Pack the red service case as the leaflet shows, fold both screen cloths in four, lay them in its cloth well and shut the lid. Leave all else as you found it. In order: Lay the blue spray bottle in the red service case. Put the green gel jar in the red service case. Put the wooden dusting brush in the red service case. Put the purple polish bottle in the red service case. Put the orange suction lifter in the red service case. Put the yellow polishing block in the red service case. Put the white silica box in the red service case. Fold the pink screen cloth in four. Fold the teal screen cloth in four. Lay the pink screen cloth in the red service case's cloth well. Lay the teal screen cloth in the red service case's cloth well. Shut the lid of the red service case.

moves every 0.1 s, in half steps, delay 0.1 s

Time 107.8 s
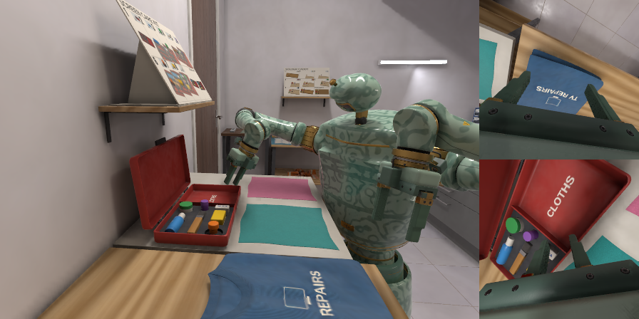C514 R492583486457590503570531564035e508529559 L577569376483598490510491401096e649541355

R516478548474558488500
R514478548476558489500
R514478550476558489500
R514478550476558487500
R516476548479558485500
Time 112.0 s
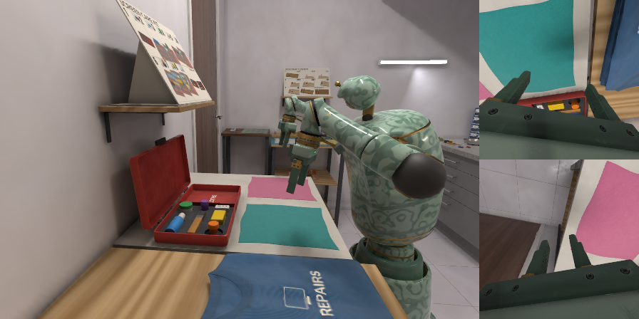C514 R556569596480598502529508405035e619532643 L540569436480598501453491412096e588541378

E585490
E571491
hold
hold
hold
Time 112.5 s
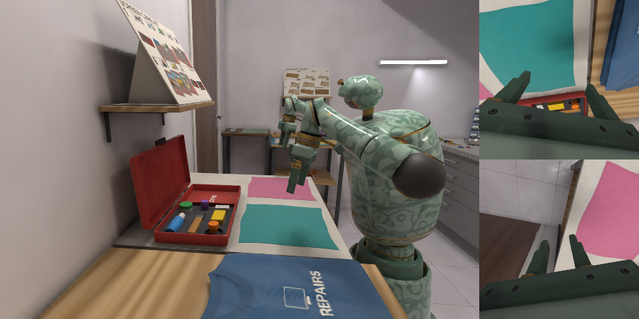C514 R556569596480598502529508405035e619532643 L540569436480598501453491412096e588541378

hold
hold
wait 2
R500506494502490498517 L503506520498508498460
R499516486502478496500 L504512546496520498460
R497526476504466494500 L503522574496532496470
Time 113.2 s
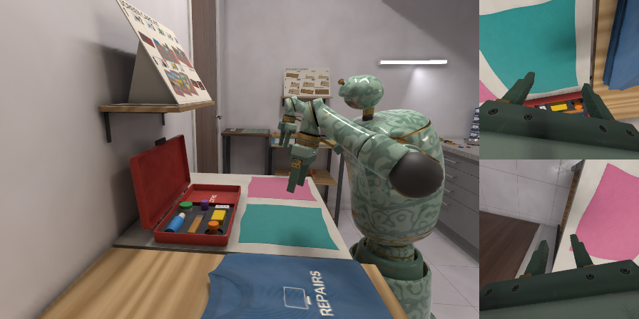C514 R556570595481598502534509406052e618532643 L541570439481598501449491415067e587541379

R495534468504454490500 L506530598494540494500
R494538464505446488500 L507532610492546492500
R494542462504442490500 L507534616492550492500
R496542460504440490500 L509536618494550492500
R496540460504440490500 L509536618496550494500
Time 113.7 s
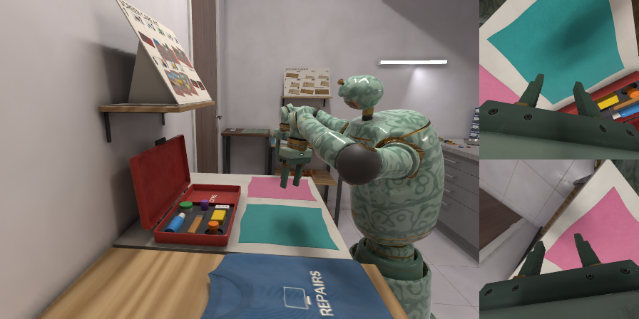C514 R554580585490599500574508434052e609532640 L542579467488599500418491443053e566540395

R494540462502442490500 L507534616498550494500e431532605
R494542462500444490500 L507534618498550492500e439542614
R495542468500450492500 L507536620498552492500
R497538474500460494500 L507536616498550492500
R499536484500476496500 L508532602498544494500
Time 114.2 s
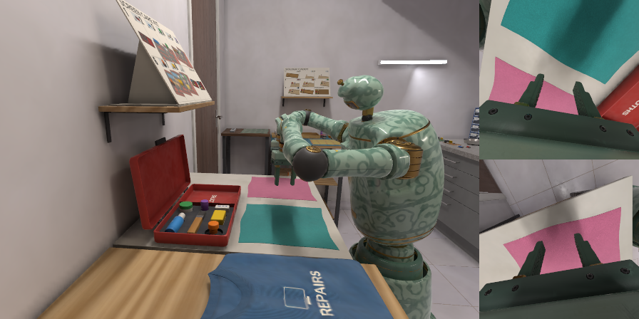C514 R553592575499600500598501480052e596535635 L544589500497600500401497488053e547548425

R500536492500490498500 L506534586500538496500e490544588
R502522498 L504538552500524498500e498548554
L501538522
L500524506502502500500
L500508500
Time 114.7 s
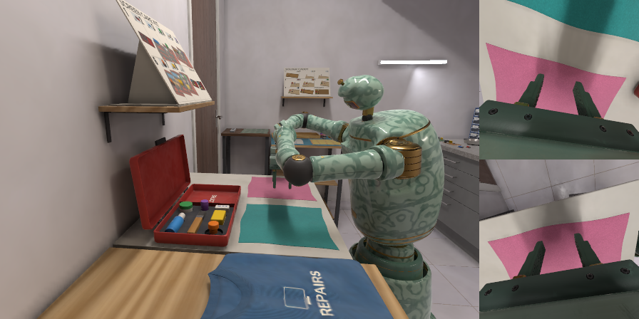C514 R552599574500600500599500488052e593539634 L546598516500600499401500512053e545558445

hold
hold
R500502500 L502502500
R496516500500498500500 L506518500
R494532498 L508534500
R496536498 L506538500
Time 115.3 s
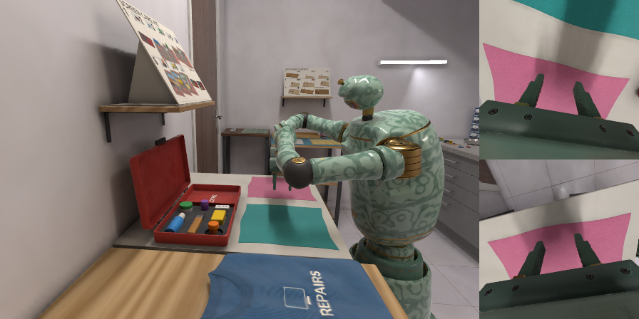C514 R552599574500600500599500488052e592540634 L546600516500600500401500512053e545561444

R498530500498500502500 L504530500
R500518500 L502510500
R502506500 L502500498
R502504500 L500500498
L500504500
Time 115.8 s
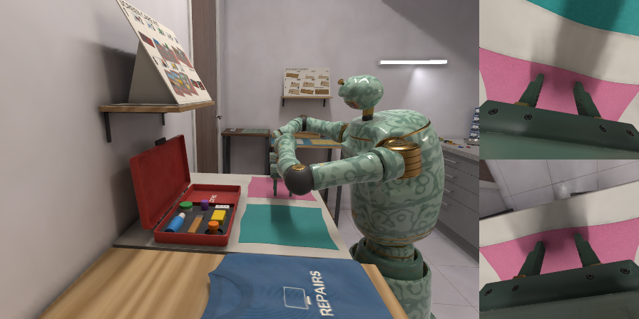C514 R551607574499600499599500488052e592544634 L547607516500600500401500512053e546565444

hold
hold
L500502500
hold
L500502500
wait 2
R502502500500500498494 L500504500500500502494
hold
R502502500500500500494 L500502500500500500494
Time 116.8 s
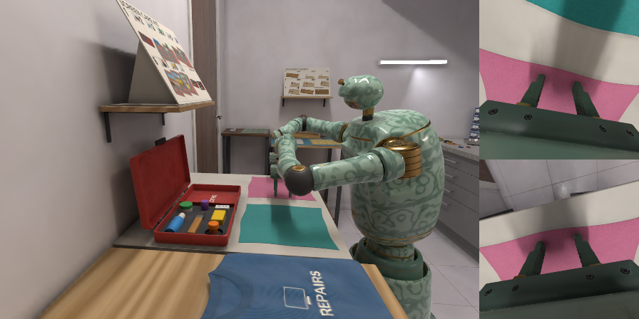C514 R551607573500600500599500488046e592543634 L547608516500600500401500512047e546566444

R502502500500500500494 L500504500500500500494
L500504500500500500494
R500502500500500500494 L500502500500500500494
L500502500500500502494
R502502500500500500494 L500504500500500502494
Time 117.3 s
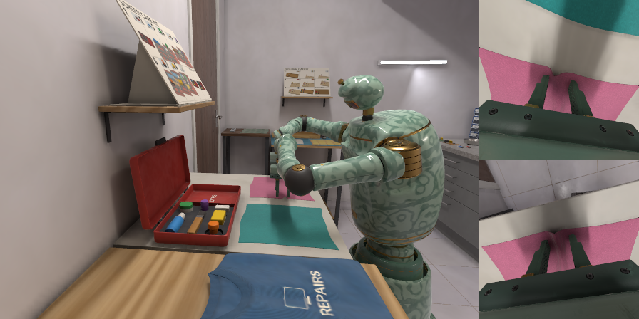C514 R551607573499600500599501488034e592544634 L547608516500600500401500512032e546566444

L500504500500500500494
R502502500500500498494 L500502500500500500494
L500504500500500500494
R500502500500500500494 L500504500500500500494
L500502498500500500494
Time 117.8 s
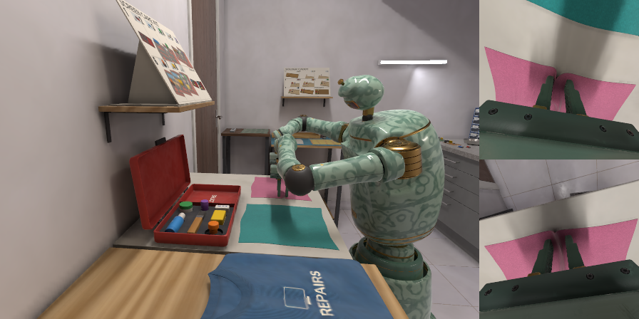C514 R551607573500600500599500488016e592543634 L547608516500600500401500512019e546566444

R500502500500500500494 L500504498500500500494
L500504500500500500494
R502502500500500500496
L500504498500500500497
R500502500500500500497
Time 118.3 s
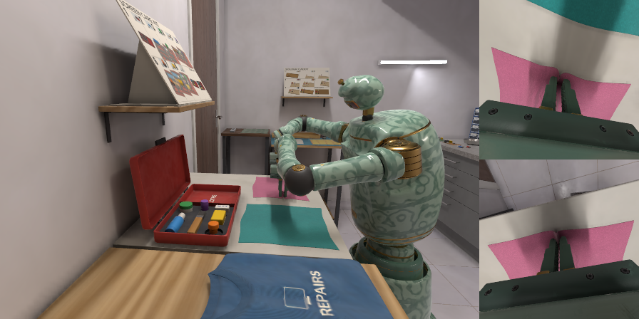C514 R551607573499600500599501488004e592544634 L547607516500600500401500512008e546566444

L502504500500500500497
hold
L502504498
R502498502 L500502498
R502490502500500498504 L500494500
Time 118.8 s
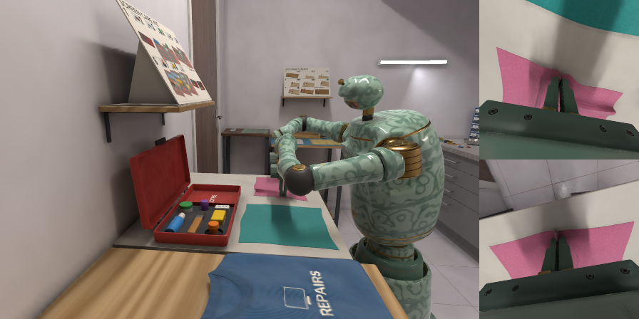C514 R551607573499600500599501488003e592544634 L547607516499600501401499512005e546566444

R500480500 L502484500
R500480500 L502484498498500500497
L502490498
hold
L500498500500500500504
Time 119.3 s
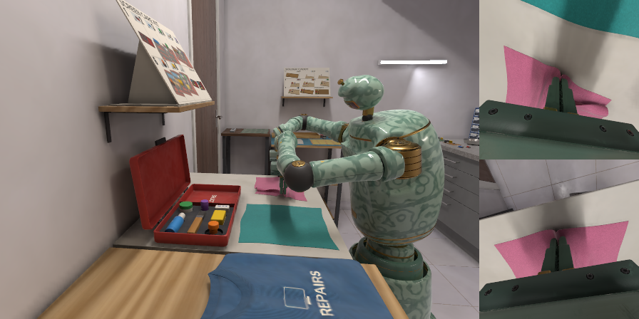C514 R551603573500600499599500489003e592542634 L547604516500600500401500512002e545563444

hold
hold
hold
R500478498 L502478502
R500452496 L504454502
R506428496 L506428502e496444506
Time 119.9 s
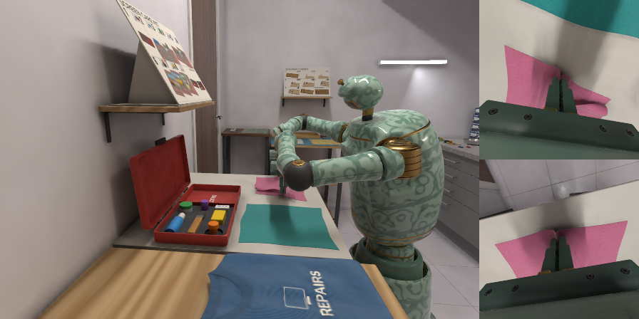C514 R551602573500600499599500489003e592541634 L547603516500600500401500512003e545561444

R510414498502500500500 L510412500e498432504
R518406499502500502500 L520404497e500418502
R530408495 L532408495500500502500e504418498
R550424494500500504500 L554422494500500504500
R568442493502500506500 L572440493500500506500
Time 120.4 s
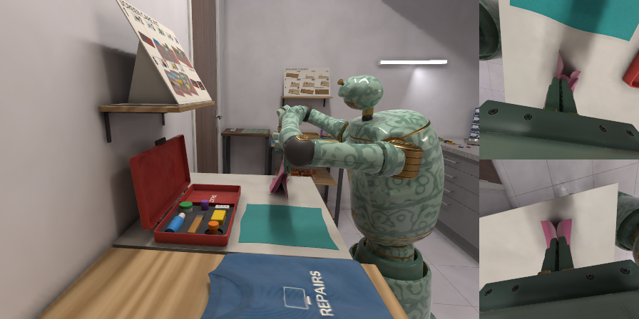C514 R555578572499600500599501489003e596529633 L551579516499600500401499512003e545541445

R566462493502498506500 L568464493502498506500
R550480492500498504500 L552482494502498504500
R526494497 L528494495500500502500
R508500500
hold
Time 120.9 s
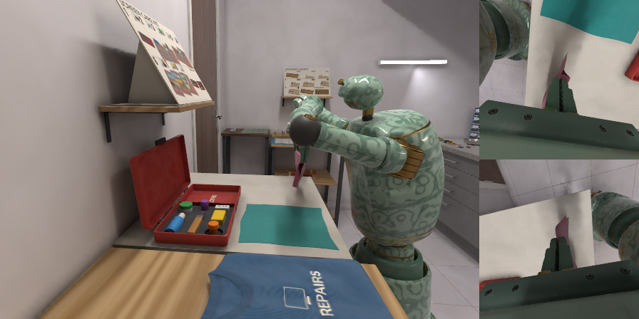C514 R569569571493600500599507490003e604524635 L565570514494600501401493511003e547528445

hold
hold
hold
hold
hold
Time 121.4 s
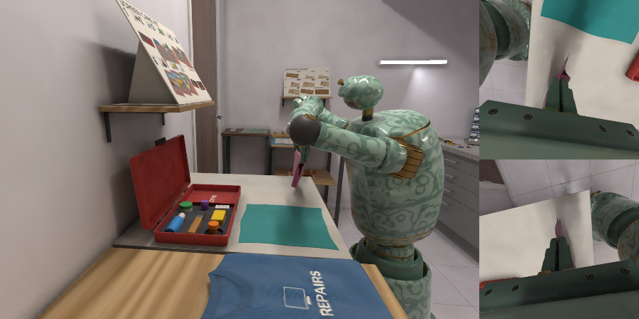C514 R570569571494600500599506490003e604524635 L566570514494600501401494511003e547528445

hold
hold
hold
hold
hold
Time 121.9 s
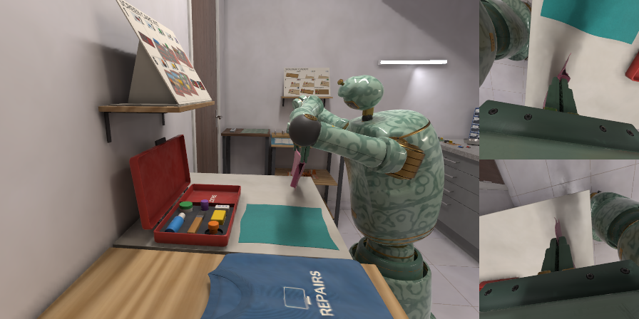C514 R569569571494600500599506490003e604524635 L566570514494600501401494511003e547528445

hold
hold
hold
hold
hold
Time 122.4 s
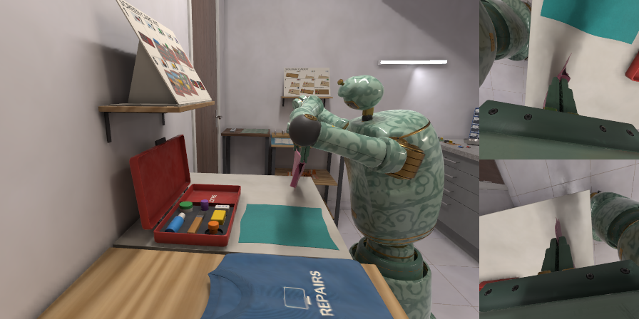C514 R569569571494600500599506490003e604524636 L566570514494600501401494511003e547528445

hold
hold
hold
R484510501500500498500 L482510503500500498500
R464524504500500494500 L460522506500498494500e490540500
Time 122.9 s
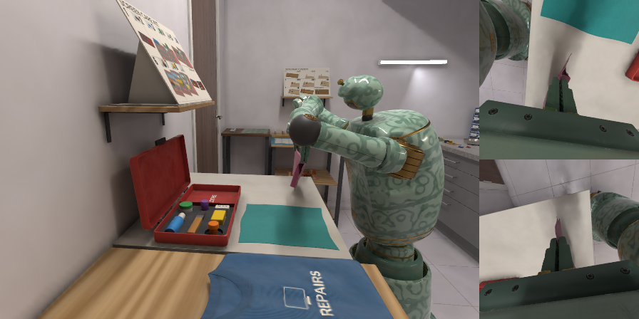C514 R569569571494600500599506490003e604524636 L566570514494600501401494511003e547528445

R440540507498500490500 L440538507499498488500e486562497
R426550509499500486500 L426550507499500486500
R420558509499500484500 L418558508499500484500
R420560509499500482500 L418562508499500482500
R421562511497500480500 L420562509497500480500
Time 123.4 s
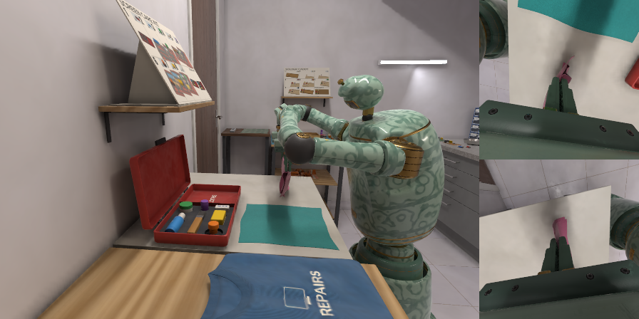C514 R552581573506600499599494490003e593530631 L548581516506600499401506510003e545543446

R421562511497500478500 L420562509497500478500
R420560509499500478500 L418560508499500478500e504552548
R420556509499500478500 L418556508499500478500
R432544507499502482500 L434544507499500482500
R452528506499500488500 L454530506498500490500
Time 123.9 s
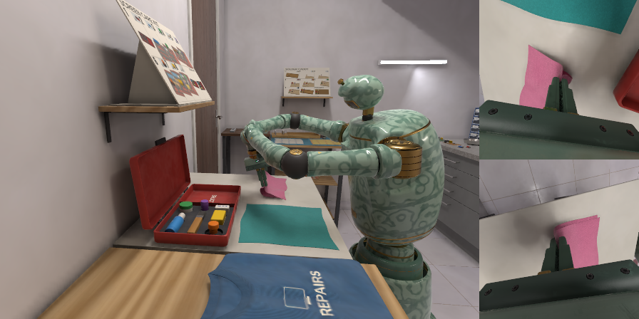C514 R532596575526596497596474490003e575539618 L528597519526596497404526510003e545557458

R476512503 L478512503500500496500
R494502500500500500500 L494502502
L500498500
hold
hold
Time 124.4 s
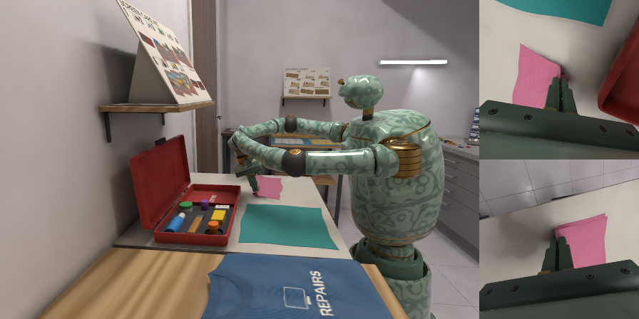C514 R523602576534594496593466490003e569542611 L519603519534594497406534510003e547558465

R500498500500500500519 L502498500500500500520
hold
R502498500
hold
hold
hold
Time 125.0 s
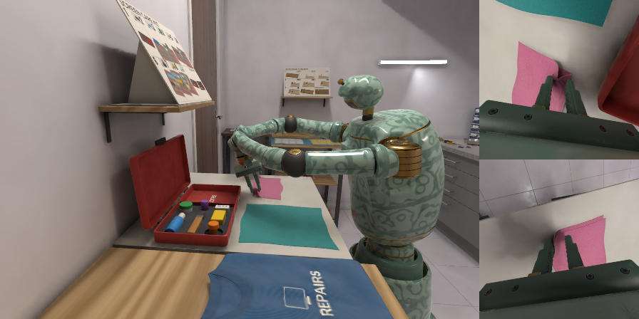C514 R523602576534594496593466490022e569542611 L519603520534594497406534510023e547558465

R500496500 L500496500
R492482502 L492480500
R486466501500498500500 L486464501498498500500
R484458499496488502500 L492458504498488504500
R486460497492476504500 L502462504496476508500
R494472496488460505500 L516476501491462514500
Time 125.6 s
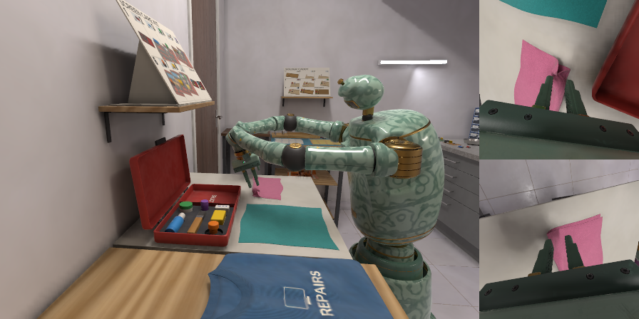C514 R521596577534594496594466494022e568540609 L517597520533594497406533506023e547553467

R502488494486448507500 L530490501489452518500
R506496492484444509500 L540498502489444520500
R508496490482442509500 L542500502489440520500
R509498486482438509500 L544500504491438518500e498484462
R507498482484438509500 L544500508493438518500e499482474
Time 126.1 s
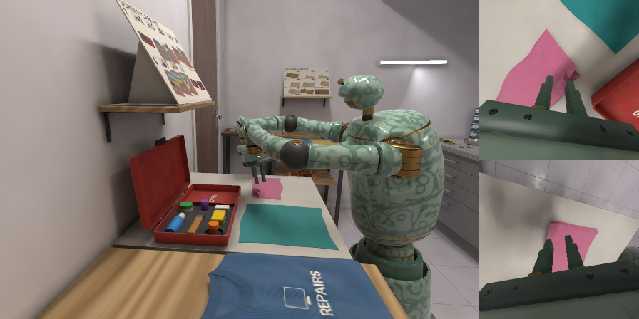C514 R520592575529596497589474537022e569542611 L524594520519598499408518465023e545548455

R507496476486440509500 L544500510495440518500
R507496472486440509500 L545500516499440518500
R506496462488440507500 L545500524501438518500
R502498446488440507500 L545500534501438518500
R499498424490444508500 L546500550503440518500
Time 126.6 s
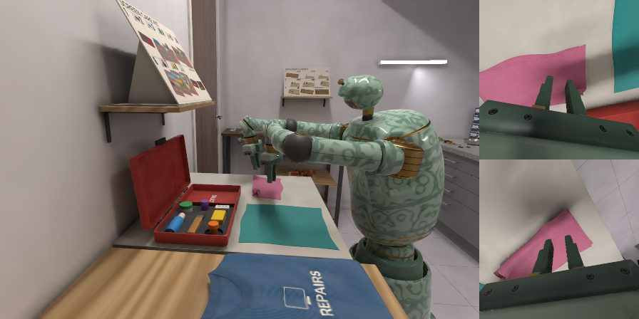C514 R522591568520598498549491587022e569548612 L537594524499600501447500415023e545541451

R498496412492452508500 L543500564507448516500
R496500418494468506500 L533504567508462510500e515484569
R497506432496482504500 L523510563504476506500e513504565
R498520460498492502500 L514522541502488502500e508512544
R499530482 L507530518e501520518
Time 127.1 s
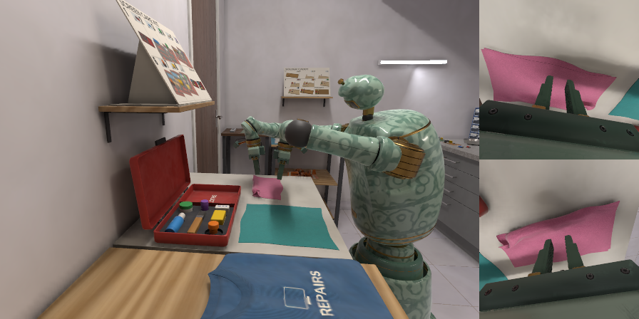C514 R522592548515599499514499599022e562552599 L546595539486599501485499401023e549534468

R500520494500500500500 L502520506
hold
hold
hold
R502502498500500500526 L500502498500500502526
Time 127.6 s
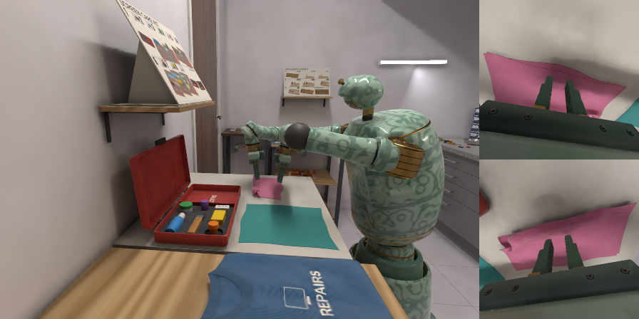C514 R521596544515599499511500599022e562555598 L547600543486599501489500401023e549537470

R506522492 L500516494
R511542486498500502500 L498530490502500500500
R508546490 L498534494
R506540496 L500532498
R504524500 L502518500500500502500
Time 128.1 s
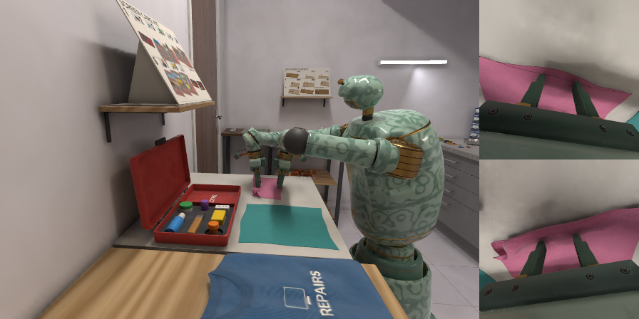C514 R523604542515599498511501599048e562561598 L547606542485599502489500401049e548540469

R502510500 L502504500
L502504500
R500506502
hold
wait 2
R500506500502500498494 L502504500500500498494
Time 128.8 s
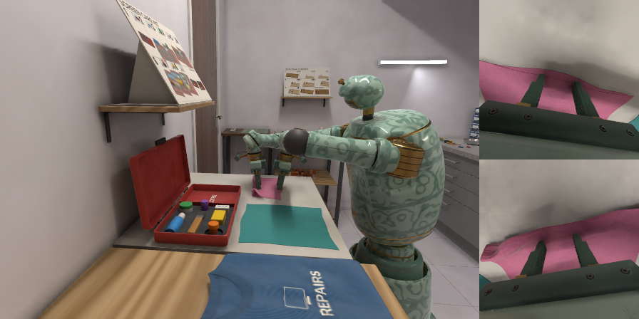C514 R523606542514599497511501599047e563563598 L547607542484599502489500401049e548541469

hold
hold
R502506502500500500494 L500504498498500500494
hold
R502506502502500500494 L500504500500500500494
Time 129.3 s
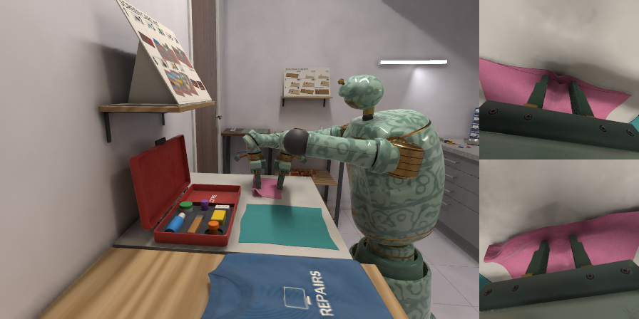C514 R523606542514599497511501599036e563563598 L547607542484599502489500401037e548541469

hold
R500506502502500498494 L500504498498500500494
hold
R500506502500500500494 L502504500500500500494
hold
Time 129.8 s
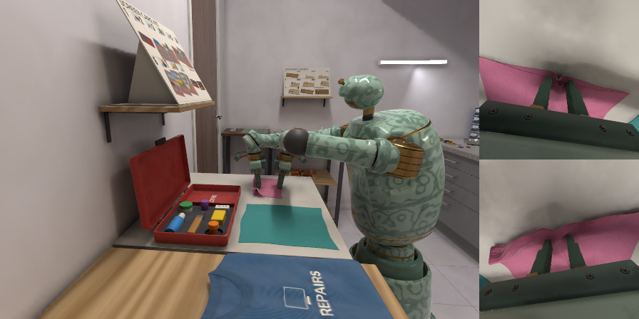C514 R523606542514599498511501599020e563562597 L547607542484599502489500401021e548541469

R502506502502500498494 L500504500498500498494
hold
R500506502500500500494 L502504500500502500494
hold
R500506502502500500497 L502504500500500500497
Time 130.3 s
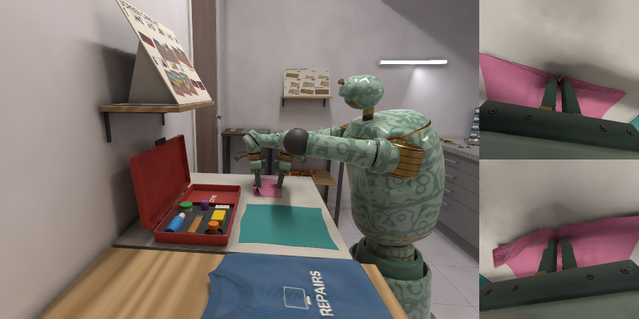C514 R523606542514599497511501599010e563563597 L547607542484599502489501401011e548541469

hold
R500506502500502498497 L502504498498500498497
hold
R500506502500500500500 L502504500500500500500
R500504502 L502502500
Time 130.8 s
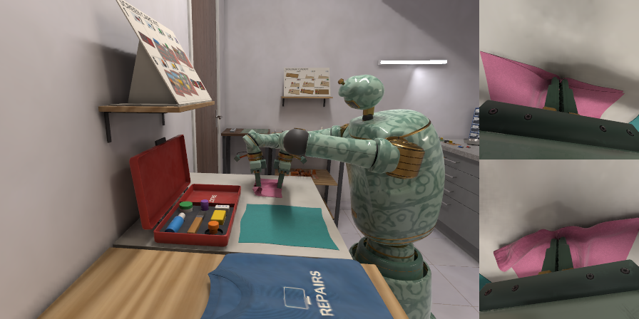C514 R523606542515599497511501599002e563562597 L547607542485599502489500401004e548541469

R500502502 L502500500
R500494502502500500504 L502492500498500498504
R500482502 L502480500
R502480500 L502480500
L502488498
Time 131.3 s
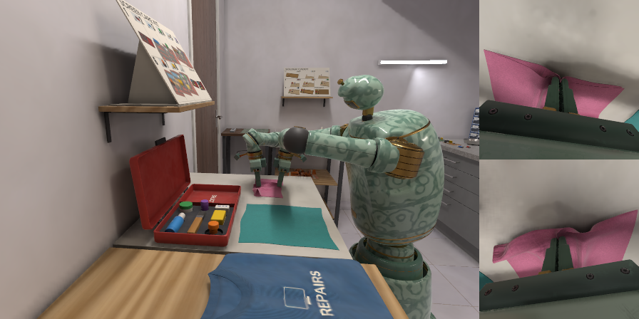C514 R523605543515599498511500599002e562561598 L547605542485599502489500401004e548539469

hold
L500500500
hold
hold
hold
R502478498 L500478500
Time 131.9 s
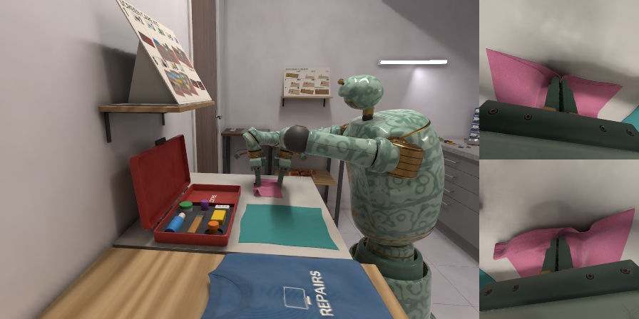C514 R523603543514599498511500599002e562560598 L547604542485599502489500401004e548539469

R504452498500502500500 L496452498500502500500
R500428498500506500500 L494428494500506502500
R494414496500512500500 L493414488500512500500
R490406494500520500500 L491408480498520500500
R490412494498528502500 L487414473498528504500e503466470
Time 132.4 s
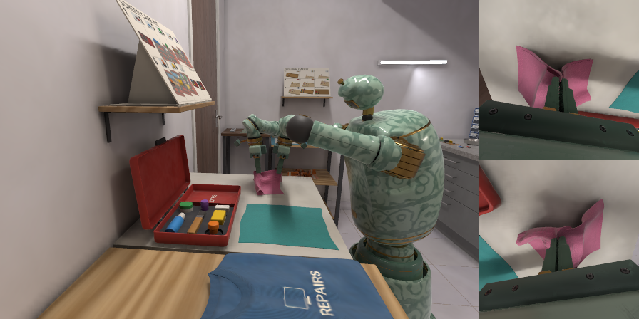C514 R522586542514599497518500598002e561549597 L545587540485599503482500402004e549530466

R490434496496538508500 L481436467496538508500
R488458495493548512500 L478462463492548510500
R490478496491554512500 L474484461489554512500
R494490496489556514500 L472496461489556514500
R496498494489556514500 L472500463489554514500
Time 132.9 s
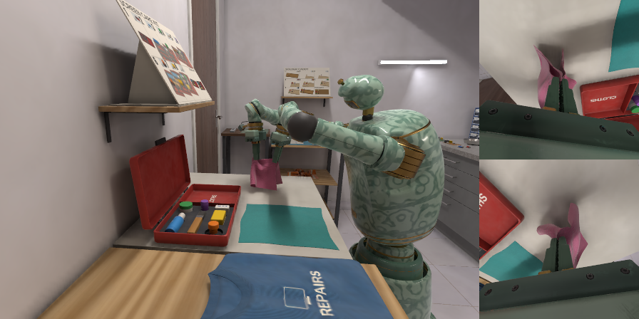C514 R519573540503599487557509582002e563537599 L539575530478597505443491419004e548526456

R498498492491556512500 L469500465489554512500e488540461
R498498490491556512500 L467500467489556512500
R501500488491556514500 L467500469491556514500
R501498488491554514500 L467498471491556514500
R503498486491554514500 L465496470489556514500
